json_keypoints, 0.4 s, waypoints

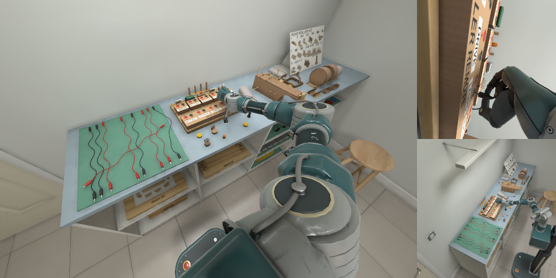R 645 -572 880, 35 -80 -49, 92 38 5, 1, tips 18 34 106, 19 56 108, 6 45 65, -10 42 57, -22 41 52. Base. Head -36 52. Camera 114 -49 1397, 50 -36 -79, -58 -81 0
{"arm": {"points": [602.7, -476.6, 939.1, 635.4, -576.2, 879.8, 654.7, -568.3, 880.8], "thumb": [17.9, 34.4, 106.1], "index": [18.8, 55.7, 108.0], "middle": [6.5, 44.8, 65.1], "ring": [-10.3, 42.0, 57.5], "little": [-21.7, 41.0, 52.4]}, "base": [0.0, 0.0, 0.000], "head": [-0.621, 0.901]}

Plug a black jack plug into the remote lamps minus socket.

{"arm": {"points": [603.0, -475.8, 934.6, 635.9, -575.3, 875.3, 654.9, -567.6, 876.4], "thumb": [19.8, 47.8, 99.1], "index": [21.5, 42.9, 100.2], "middle": [6.5, 44.8, 64.2], "ring": [-10.4, 42.5, 57.2], "little": [-21.6, 41.7, 51.7]}, "base": [0.6, 0.5, 0.000], "head": [-0.622, 0.902]}
